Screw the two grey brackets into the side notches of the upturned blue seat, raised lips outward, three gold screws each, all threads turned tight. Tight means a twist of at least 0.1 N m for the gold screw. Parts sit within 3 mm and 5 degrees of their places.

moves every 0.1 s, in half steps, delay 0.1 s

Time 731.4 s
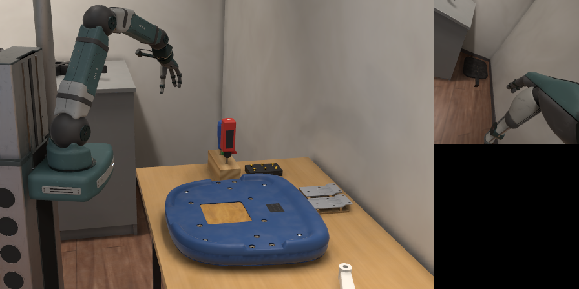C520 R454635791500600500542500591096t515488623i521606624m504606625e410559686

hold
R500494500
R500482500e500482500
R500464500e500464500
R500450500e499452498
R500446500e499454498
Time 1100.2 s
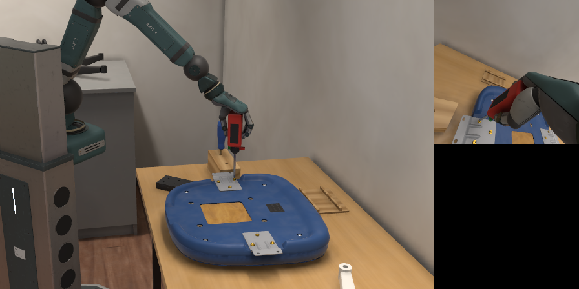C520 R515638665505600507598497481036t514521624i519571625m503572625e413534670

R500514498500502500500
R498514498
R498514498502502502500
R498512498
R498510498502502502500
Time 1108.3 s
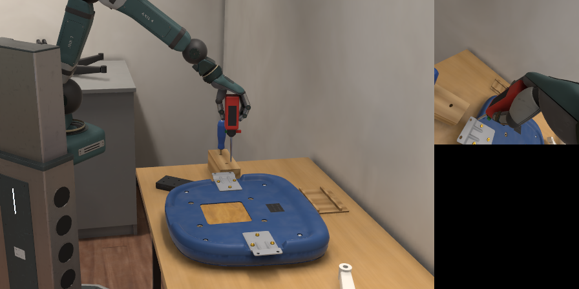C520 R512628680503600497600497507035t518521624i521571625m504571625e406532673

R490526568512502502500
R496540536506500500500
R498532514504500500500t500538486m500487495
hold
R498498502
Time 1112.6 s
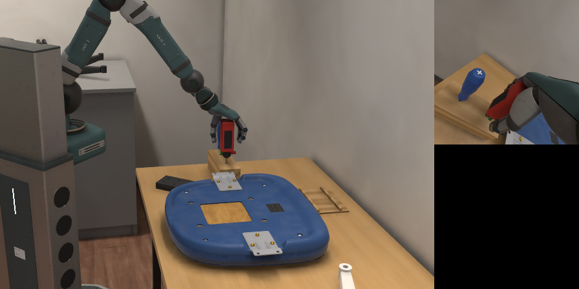C520 R509654699503600505599497510076t515501624i521592625m504592625e421538679

Rt500501500
R500476500t500501500
R500432500
R498398500
R498386500
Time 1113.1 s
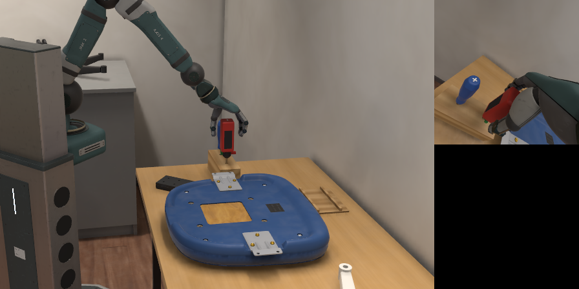C520 R509646699503600505599497510075t515502625i521591626m504591625e417536679

R500394488500502502500t500490500i500510500m500510500
R498406466498506502500
R494430436498512502500
R493462410498518502500
R493486394498520502500
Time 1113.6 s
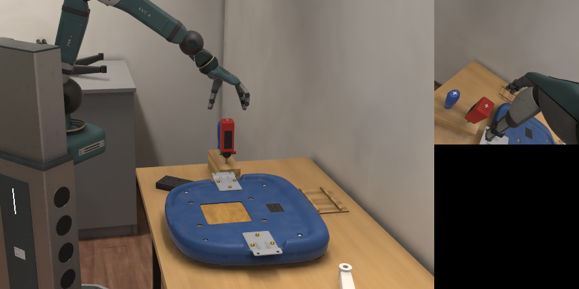C520 R508622687502600504600498503094t515492624i521602626m504601625e400530674

R493494386496522502500
R491492384496522502500
R489494382498524502500
R489496382500526502500
R487496382500528502500
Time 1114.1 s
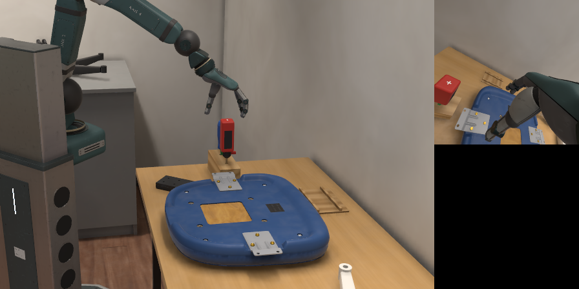C520 R506621659501600503598500482094t515492624i521601626m504601625e397530671

R483496382502530500500
R481498380502532500500
R479500382504534498500
R477500382504534498500
R475502384506536496500
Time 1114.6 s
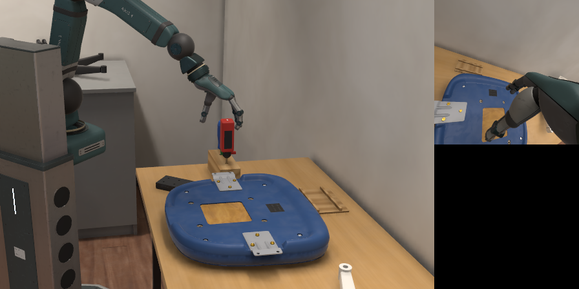C520 R501620631503600506589500455094t515492624i521601626m504601625e398530667

R473502384506536496500
R473502388506536494500
R473500392506534494500
R475502404504530494500
R479502420504524496500
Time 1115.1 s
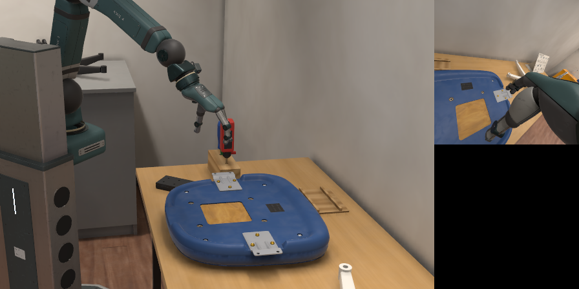C520 R496620605510599510572500431094t515492624i521601626m504601625e400531661

R484502446502516498500
R492500472500508498500
hold
hold
hold
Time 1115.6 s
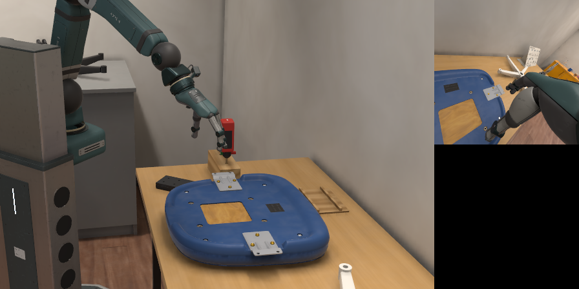C520 R494620598512599510567500426094t515492624i521601626m504601625e401532659

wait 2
B500500504
B499500511
B498500520
B497500527
R500500502 B497500534
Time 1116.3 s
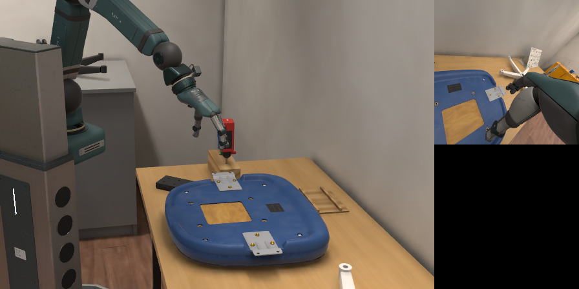C520 R496620602512599511570500428094t515492624i521601626m504601625e400531660

B496500541
B495500548
B494500555
B494500561
B494500566
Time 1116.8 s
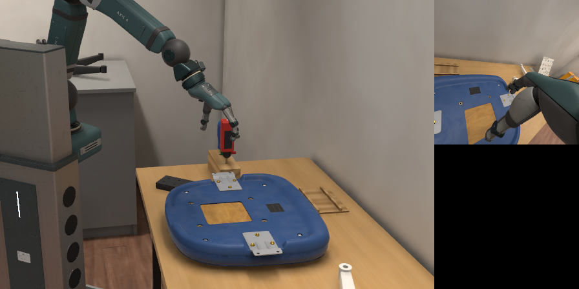C520 R502620619510599512580500439094t515492624i521601626m504601625e399531662

R501500502 B494499572
B493499576
B493499580
B493499582
B493499585
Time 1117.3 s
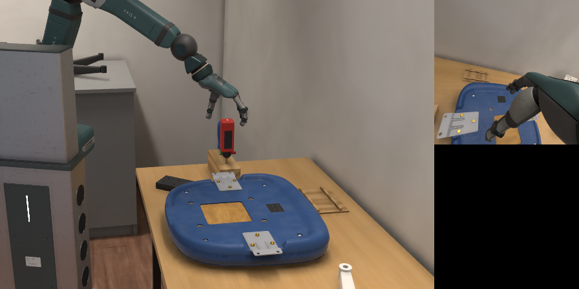C520 R507620650506599515593500462094t515492624i521601626m504601625e396531664

B492499588
B492499588
B492499588
B492499587
B493499586
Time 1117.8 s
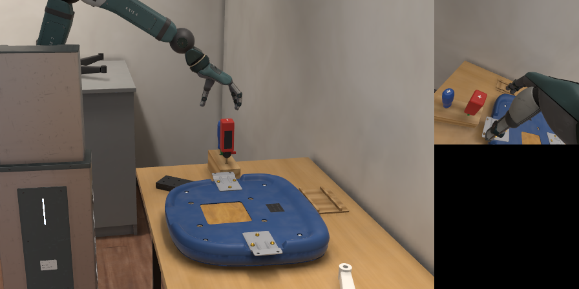C520 R500620691501599516600500496094t515492624i521601626m504601625e391531667

B493499583
B493498581
B493498578
B494498572
B495498567
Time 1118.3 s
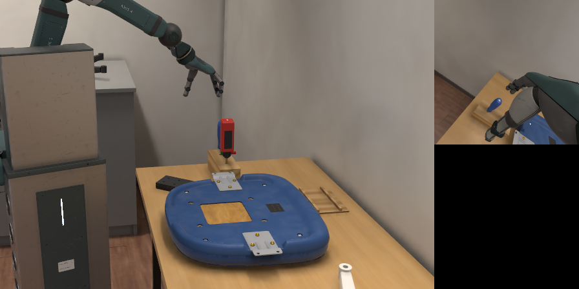C520 R486620719497599516597500522094t515492624i521601626m504601625e387531668

B495498562
B495498557
B495498550
R500500500 B496498543
B497498535
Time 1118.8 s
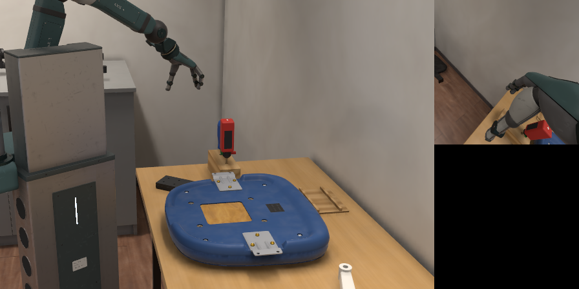C520 R468620740493599514590500544094t515492624i521601626m504601625e384531667

R500500500 B498498528
B499498521
B500498513
R502500500 B501498505
B503498498
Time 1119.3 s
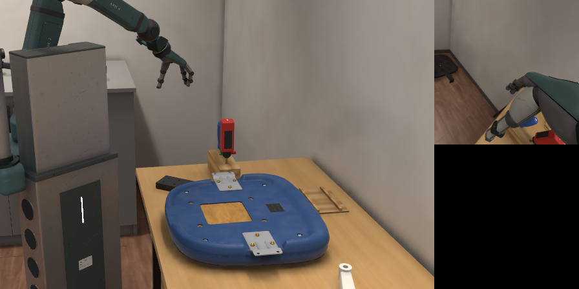C520 R461620746492599514586500550094t515492624i521601626m504601625e383531667

B507498491
B511498485
B516498481
B521498477
B525498473
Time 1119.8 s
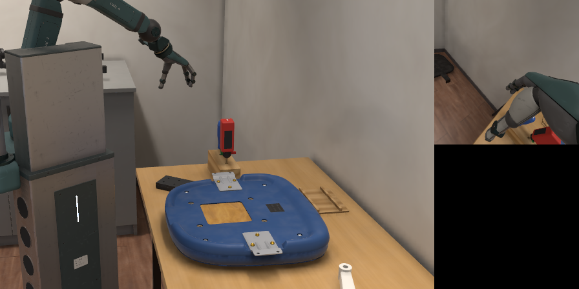C520 R465620743493599514590500544094t515492624i521601626m504601625e380532672

R500500500 B529498471
B532498467
B536498460
B540498455
B543498449
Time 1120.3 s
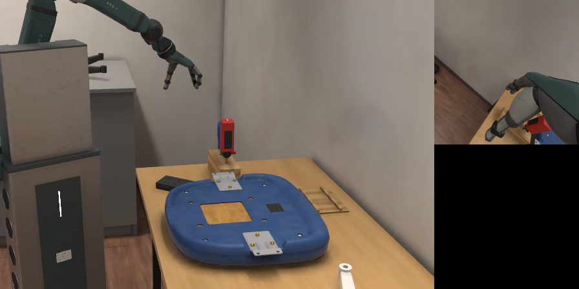C520 R470620740496599515596500528094t515492624i521601626m504601625e374532684

R500500500 B546498443
B549498437
B552498433
R500500500 B554498428
B557497423
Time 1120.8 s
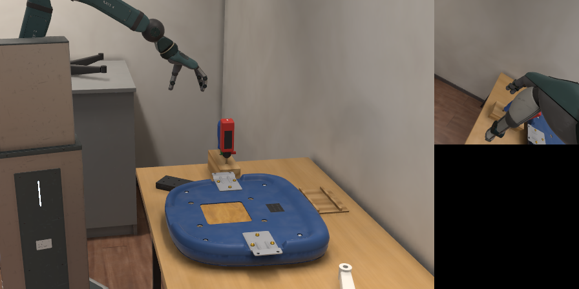C520 R475620734500599516600500504094t515492624i521601626m504601625e368532704

B558497419
B559497417
B560496415
B561496412
B562496411
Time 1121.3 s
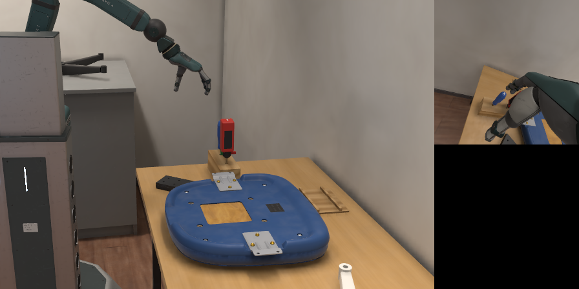C520 R479620725505599515597499474094t515492624i521601626m504601625e368532728

R501500498 B562496411
B562495410
B561495411
B559495413
B558496416
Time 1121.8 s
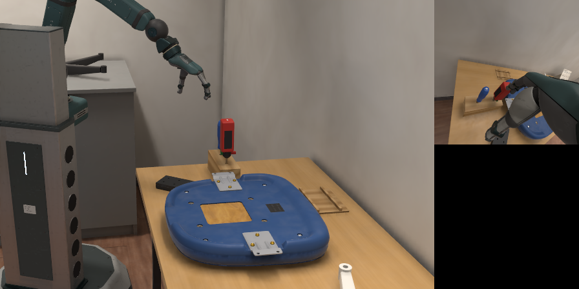C520 R481620714509599513583499445094t515492624i521601626m504601625e376532752

B557496418
R500500500 B555496420
B553496422
B550496427
B548496432
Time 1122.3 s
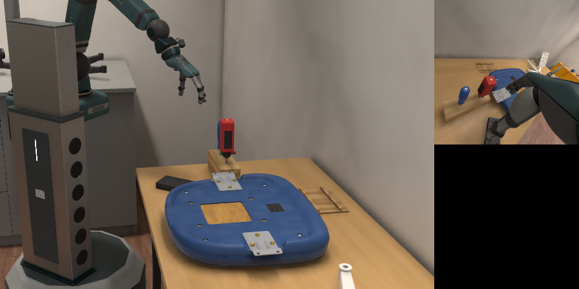C520 R478620703512599510564500423094t515492624i521601626m504601625e389531770

B544497437
R500500500 B541497443
B537497448
B534498453
B530498461
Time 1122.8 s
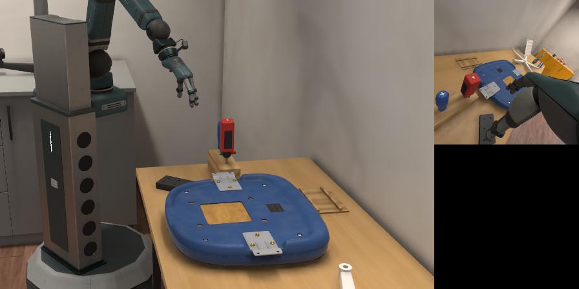C520 R475620697514599507547500412094t515492624i521601626m504601625e400531778

B526498466
R500500500 B521499472
B516499480
B512499484
R500500500 B508499489
